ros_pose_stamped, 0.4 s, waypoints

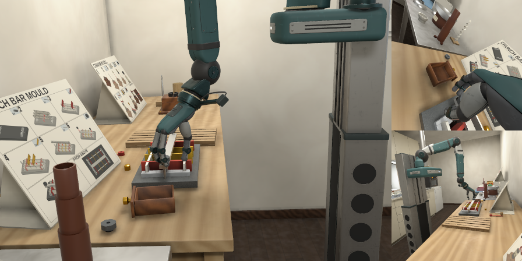R 400 304 81, 0 0 -100, 76 64 0, 40, tips 16 20 124, 24 75 126, 6 74 125. Base. Camera 183 1248 412, 16 -95 -26, -99 -15 -5
pose: {position: {x: 0.4002, y: 0.3038, z: 0.0814}, orientation: {x: 0.422, y: 0.907, z: -0.002, w: 0.001}}
gripper: {position: 0.0397}
thumb: {thumb_x: 0.0157, thumb_y: 0.0197, thumb_z: 0.1243}
index: {index_x: 0.0236, index_y: 0.0745, index_z: 0.1256}
middle: {middle_x: 0.0062, middle_y: 0.0744, middle_z: 0.1251}
base: {forward: 0.0000, left: 0.0000, turn_left: 0.000}

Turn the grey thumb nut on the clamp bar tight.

pose: {position: {x: 0.4215, y: 0.2912, z: 0.0805}, orientation: {x: 0.446, y: 0.895, z: 0.000, w: 0.002}}
gripper: {position: 0.0394}
thumb: {thumb_x: 0.0155, thumb_y: 0.0193, thumb_z: 0.1242}
index: {index_x: 0.0236, index_y: 0.0743, index_z: 0.1252}
middle: {middle_x: 0.0061, middle_y: 0.0739, middle_z: 0.1252}
base: {forward: 0.0001, left: 0.0000, turn_left: 0.000}
